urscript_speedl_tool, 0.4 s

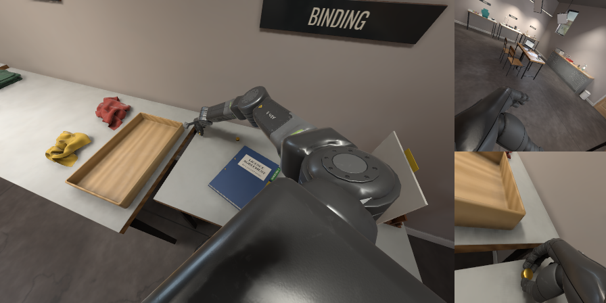R -160 662 641, 0 100 0, -50 0 87, 14, tips 15 32 124, 24 60 125, 6 62 125, -10 40 60, -21 40 54. L -513 65 -194, -76 48 45, 49 -6 87, 96, tips 15 12 123, 21 -106 124, 4 -106 125, -13 -107 122, -28 -104 102. Base. Head -41 53. Camera 1458, 0 80 60, 100 0 0

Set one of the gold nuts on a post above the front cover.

speedl(in_tool([0.001, 0.000, -0.049, 0.00, 0.00, 0.00]), a=5) # right
rq_move(255) # right
set_thumb([0.000, 0.000, 0.000]) # right
set_index([0.000, 0.000, 0.000]) # right
set_middle([0.000, 0.000, 0.000]) # right
set_ring([0.000, 0.003, -0.006]) # right
set_little([-0.002, 0.002, -0.006]) # right
speedl(in_tool([0.000, 0.000, 0.001, 0.00, 0.00, 0.00]), a=5) # left
rq_move(0) # left
set_thumb([0.000, 0.000, 0.000]) # left
set_index([0.000, 0.000, 0.000]) # left
set_middle([0.000, 0.000, 0.000]) # left
set_ring([0.000, 0.000, 0.000]) # left
set_little([0.000, 0.000, 0.000]) # left
set_base([0.000, 0.000, 0.000])
set_head([0.00, 0.00])
